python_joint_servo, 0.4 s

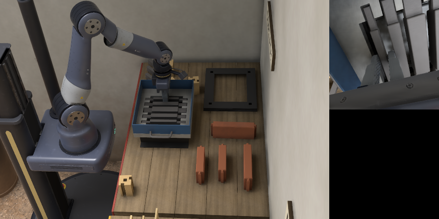R joints -31 26 103 -1 51 31, 381 194 105, 1 -1 -100, 1 -100 1, 18. Torso joints 410. Base. Camera 643 -1259 1465, -13 71 -69, 99 11 -8
arm.servo_j([-0.550, 0.456, 1.803, -0.014, 0.882, 0.547])
arm.gripper.move(0.018)
torso.move(0.410)
base.move(0.000, 0.000, 0.000)

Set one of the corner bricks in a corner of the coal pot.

arm.servo_j([-0.603, 0.373, 1.694, -0.010, 1.076, 0.513])
arm.gripper.move(0.046)
